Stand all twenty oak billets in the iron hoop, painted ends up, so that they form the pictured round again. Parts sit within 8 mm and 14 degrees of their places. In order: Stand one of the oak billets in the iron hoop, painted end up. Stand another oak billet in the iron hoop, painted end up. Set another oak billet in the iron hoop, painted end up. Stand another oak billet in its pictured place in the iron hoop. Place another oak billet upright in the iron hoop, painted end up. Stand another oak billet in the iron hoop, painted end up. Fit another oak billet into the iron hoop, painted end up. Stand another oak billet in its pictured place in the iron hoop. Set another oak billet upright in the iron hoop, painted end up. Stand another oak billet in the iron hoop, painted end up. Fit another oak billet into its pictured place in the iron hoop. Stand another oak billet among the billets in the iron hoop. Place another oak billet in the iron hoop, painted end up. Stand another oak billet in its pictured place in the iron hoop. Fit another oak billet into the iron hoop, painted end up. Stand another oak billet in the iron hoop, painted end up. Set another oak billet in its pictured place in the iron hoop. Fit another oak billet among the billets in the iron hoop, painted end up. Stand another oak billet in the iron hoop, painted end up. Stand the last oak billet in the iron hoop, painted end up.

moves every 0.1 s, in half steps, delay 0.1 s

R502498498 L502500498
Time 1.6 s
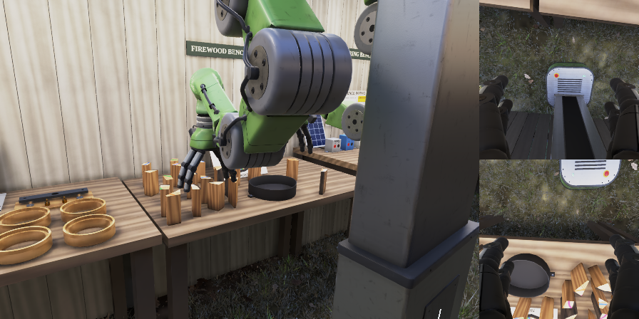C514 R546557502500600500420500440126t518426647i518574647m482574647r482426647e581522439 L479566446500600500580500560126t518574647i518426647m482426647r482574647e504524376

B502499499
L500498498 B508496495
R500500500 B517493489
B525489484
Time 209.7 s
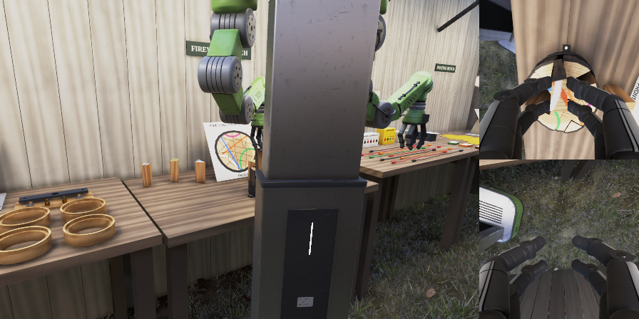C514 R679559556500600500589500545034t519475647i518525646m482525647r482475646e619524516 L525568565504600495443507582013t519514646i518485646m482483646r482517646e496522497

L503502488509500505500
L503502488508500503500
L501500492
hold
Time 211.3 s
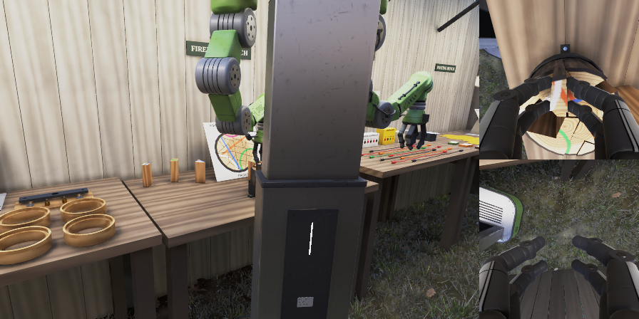C514 R679559556500600500589500545034t519475647i518525646m482525647r482475646e619524516 L527586562501600500453501588013t519514646i518485646m482483646r482518646e495530492

L498516498
L498508498
hold
hold
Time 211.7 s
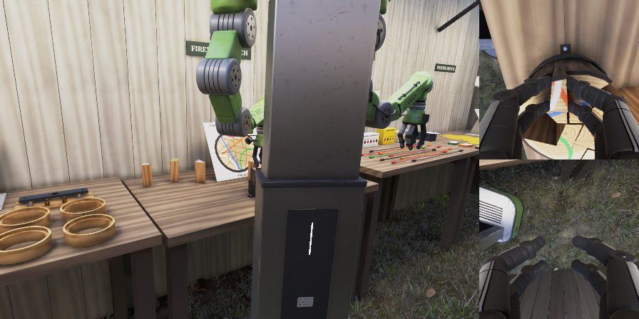C514 R679559556500600500589500545034t519475647i518525646m482525647r482475646e619524516 L527588563502600500454501589013t519514646i518485646m482483646r482518646e495531492

hold
L498500496t500493497i500510496m500510496r500489496
Lt500499500i500501500m500501500r500499500
Lt500501500i500499500m500499500r500501500
Lt500502500i500499500m500499500r500502500
Lt500502500i500498500m500499500r500502500
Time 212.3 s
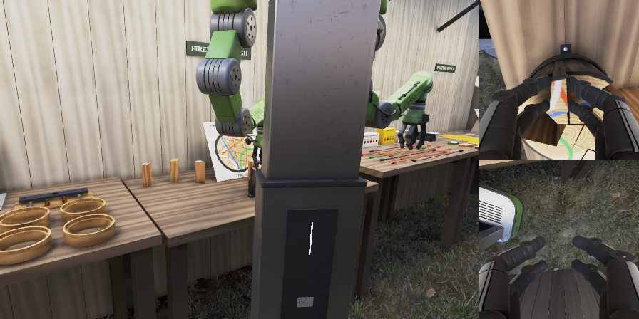C514 R679559556500600500589500545034t519475647i518525646m482525647r482475646e619524516 L527589562502600500454501589017t519516647i518483647m482480646r482520647e495531492

Lt500502500i500498500m500498500r500502500
Lt500506500i500495500m500496500r500504500
Li500495500m500497500r500502500
hold
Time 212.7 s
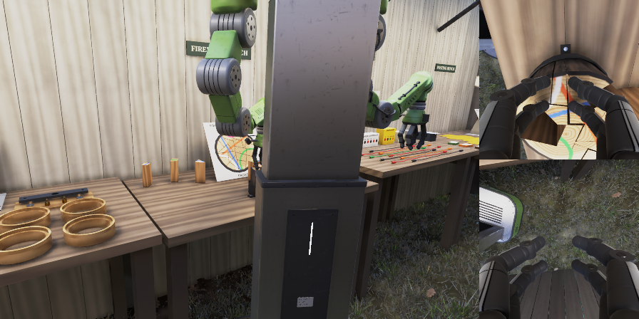C514 R679559556500600500589500545034t519475647i518525646m482525647r482475646e619524516 L527588562502600500454501589026t519521647i518479646m482478646r482523647e495531492

hold
Lt500501500
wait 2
L498482500t500504500i500496500m500496500r500504500
L496464502
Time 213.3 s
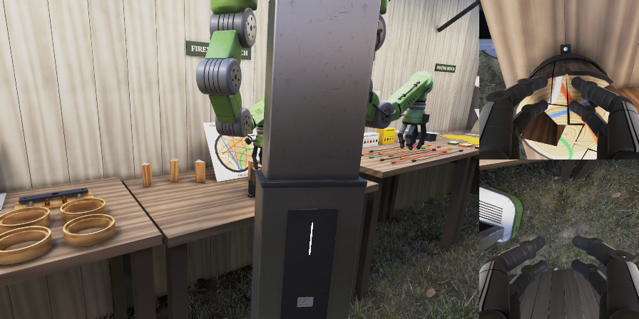C514 R679559556500600500589500545034t519475647i518525646m482525647r482475646e619524516 L527587563502600500454501589031t519524647i518477647m482477646r482523647e495530492

L490460517500496500500r500504500
L480468535500490500500
L453482556500480502500
L424492570500472502500
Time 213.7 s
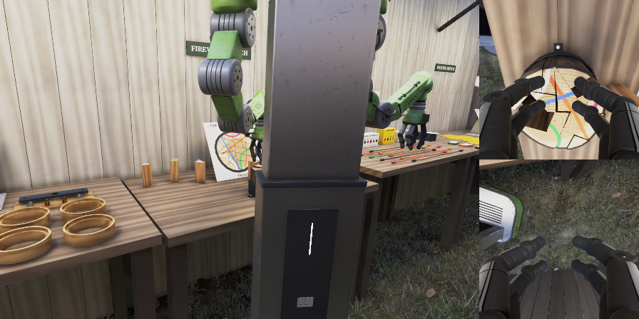C514 R679559556500600500589500545034t519475647i518525646m482525647r482475646e619524516 L522580570501600500447501585037t519527647i518473647m482473646r482527647e496528498

L401498565500468500500
L386500552502466500500
L376498539502464502500
Re500502500 L372498528500466502500e479490527
